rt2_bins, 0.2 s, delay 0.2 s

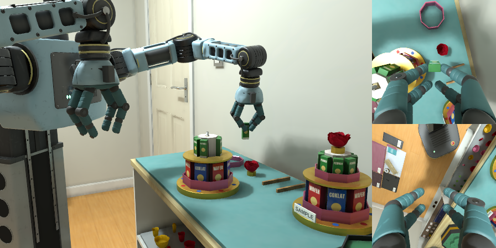R 326 -202 277, 0 0 -100, 36 93 0, 35, tips 19 -26 131, 19 25 131, -19 26 131, -19 -26 131. L 530 293 202, -8 19 -98, 89 45 1, 18, tips 18 18 131, 19 -16 131, -19 -10 129, -19 10 129. Base. Camera 724 -736 398, -36 92 -18, 93 36 -2

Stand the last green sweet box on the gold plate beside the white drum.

0 128 128 128 128 128 128 175 128 128 128 128 128 128 128 128 128 128 128 128 116 96 140 129 128 147 249 128 128 128 128 128 128 128 127 128 128 129 128 128 128 128
